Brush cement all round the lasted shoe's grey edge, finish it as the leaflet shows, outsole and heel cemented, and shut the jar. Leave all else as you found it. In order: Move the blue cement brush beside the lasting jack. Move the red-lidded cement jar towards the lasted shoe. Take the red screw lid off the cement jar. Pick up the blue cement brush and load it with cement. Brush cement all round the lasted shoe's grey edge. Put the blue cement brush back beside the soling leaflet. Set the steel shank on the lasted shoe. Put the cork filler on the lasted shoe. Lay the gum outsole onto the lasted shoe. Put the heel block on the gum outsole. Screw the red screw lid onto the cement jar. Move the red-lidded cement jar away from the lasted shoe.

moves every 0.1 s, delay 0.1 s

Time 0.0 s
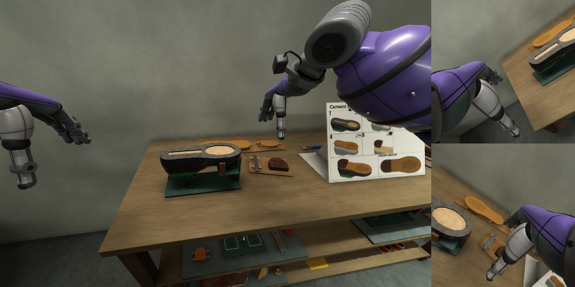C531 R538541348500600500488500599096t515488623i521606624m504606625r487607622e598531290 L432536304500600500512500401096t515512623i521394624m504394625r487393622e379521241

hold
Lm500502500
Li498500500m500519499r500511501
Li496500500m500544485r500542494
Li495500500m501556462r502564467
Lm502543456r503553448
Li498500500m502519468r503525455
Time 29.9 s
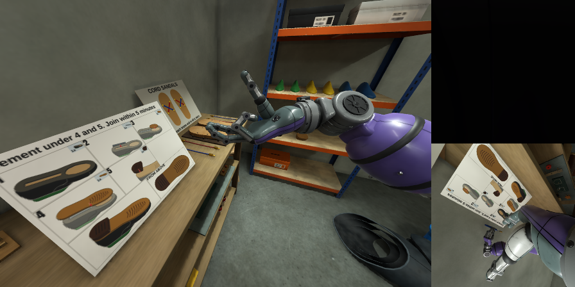C531 R507518327420442516440577478096t515488623i524605624m506606625r490540566e608553276 L380527310499600503416500446010t515467624i525443625m507443625r489457556e380520243

R526497526427503532500
R527507528425502532500e508511481
R527516527427500532500
R526524524427499534500
R524531521430499534500
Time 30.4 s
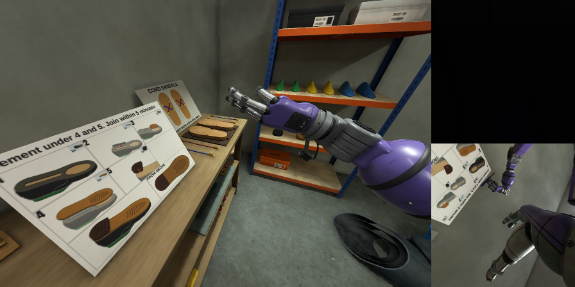C531 R521522343449479584423468445096t515488623i524605624m506606625r490540566e613558266 L380527310499600503416500446010t515467624i525443625m507443625r489457556e380520243

R521536516433499534500 Li497509496m498508497
R519539511434499534500
R516540505438500533500
R513540501441502532500
R510539497446503529500e505500487
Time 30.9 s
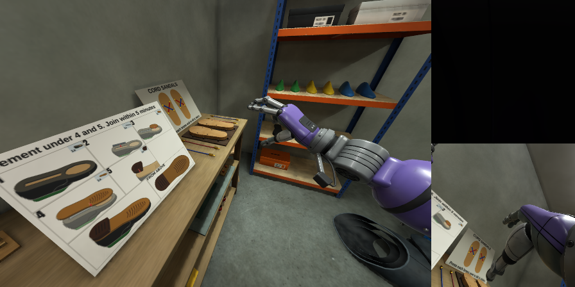C531 R531544348439544566467410529096t515488623i524605624m506606625r490540566e617559257 L380527310499600503416500446010t516467624i523442625m505443625r489457556e380520243

R508537494450504527500e505496489
R506534491455505524500e505496490
R504531489458505522500e504498491
R503527489463505519500
R502522490470505515500
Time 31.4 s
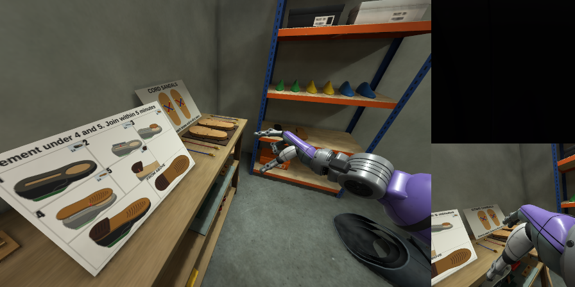C531 R534562343419552528505459591096t515488623i524605624m506606625r490540566e619558251 L380527310498600503416500446010t516467624i523442625m505443625r489457556e380520243

R502519490475504512500
R501514491480503509500 Lt502481493i499511496m500507497
R501510493485503506500
R501507496490502504500
hold
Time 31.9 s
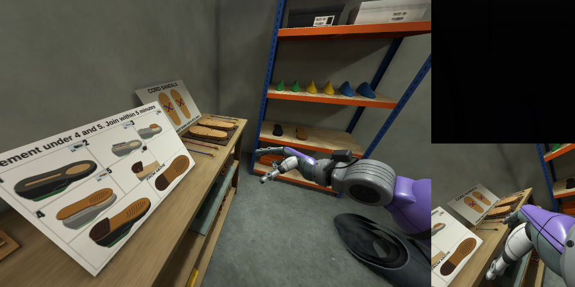C531 R534570338412544515516498599096t515488623i524605624m506606625r490540566e621557249 L380527310498600503416500446010t515467624i525443625m505443625r489457556e380520243

hold
hold
R500497500 L500497500
R500490500e497500499 L500490499501500500500e502500507
R500482500e496497498 L500482499e503497511
R500476500e495492498 L500476500e505490514
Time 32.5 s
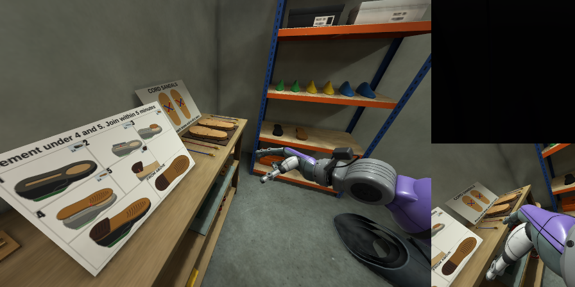C531 R534570338411544514516500599096t515488623i524605624m506606625r490540566e620557249 L380526310498600503416500446009t515467624i525443625m505443625r489457556e380521244

R500472500e496489499 L500472500e506481512
R500473500501500500500e496487499 L500474500e504477505
R500475500e497486499 L500476500e503475501
R500478500e497486499 L500478500500500501500e502476500
R500480500e496487499 L501479500e502478499
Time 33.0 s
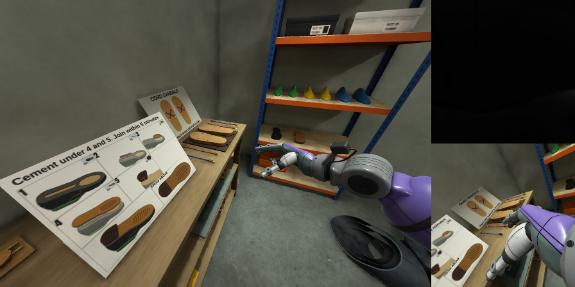C531 R534568340411544515516499599096t515488623i524605624m506606625r490540566e618563251 L380524312499600504416501446009t515467624i525443625m505443625r489457556e382523251

R500483500e495488499 L500482501e501479499
R500486500499500500500e495490498 L500486501e501481497
R500495500e495497498 L500495501499500500500e500490498
Re497502499
hold
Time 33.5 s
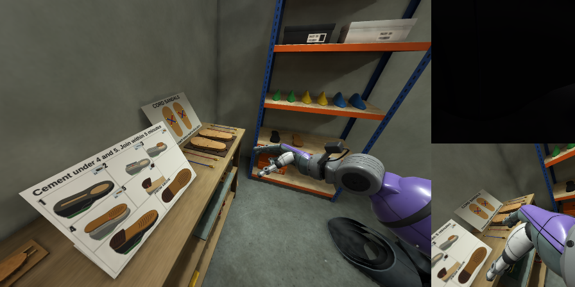C531 R533570343411544514516500599096t515488623i524605624m506606625r490540566e615568253 L380527315498600503416500446009t515467624i525443625m505443625r489457556e382524253

L500499500t501481494i497510497m500508496
R500499500
hold
B500499501
B501497503
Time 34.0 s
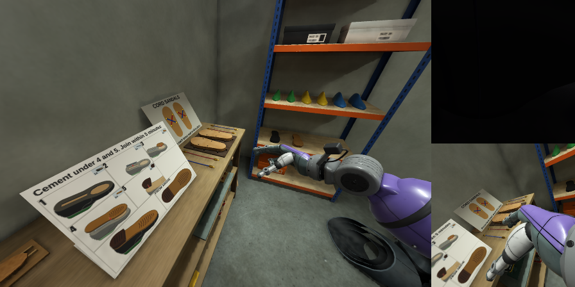C531 R533570343411544514516500599096t515488623i524605624m506606625r490540566e615569253 L380527315498600503416500446010t514467624i524443626m506442625r489457556e382524253

B502495506
B503493508
R500500500 B504490510
B505488513
B505486516
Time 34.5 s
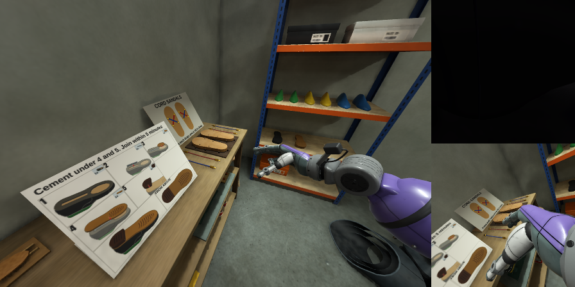C531 R533570343411544514516500599096t515488623i524605624m506606625r490540566e615569253 L380527315498600503416500446010t514467624i524443626m506442625r489457556e383524253

B506484518
B507482520
B508480522
B509478524
B510476527
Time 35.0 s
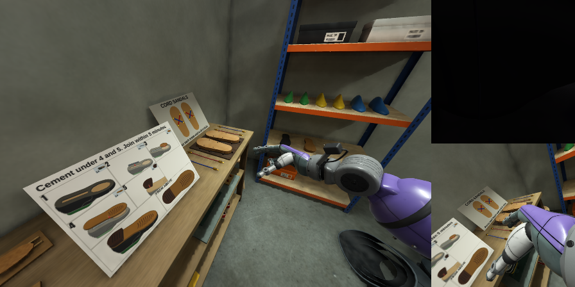C531 R533570343411544514516500599096t515488623i524605624m506606625r490540566e615569253 L380527315498600503416500446010t514467624i524443626m506442625r489457556e382524253

B511474529
B512472531
Lt503481493i498510496m500509496 B512471532
B512469534
B513468535
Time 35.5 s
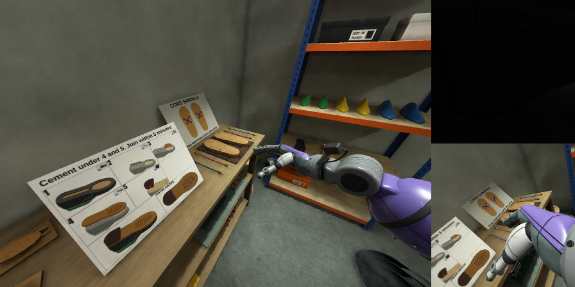C531 R533570343411544514516500599096t515488623i524605624m506606625r490540566e615569252 L380527315498600503416500446010t514467624i524443626m506442625r489457556e382524253

B514467537
B515465539
B515464540
B515463540
B516462542
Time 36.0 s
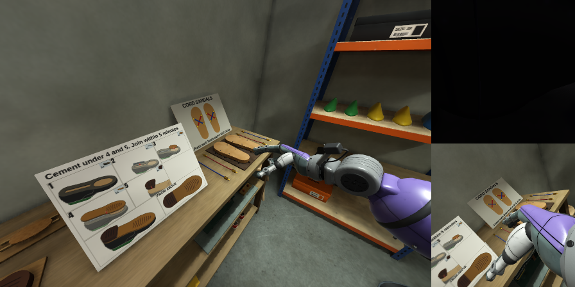C531 R533570343411544514516500599096t515488623i524605624m506606625r490540566e615569252 L380527315498600503416500446009t515467624i524443626m507442625r489457556e382524253

B517461544
B517460545
B517460545
B517459546
B517459545
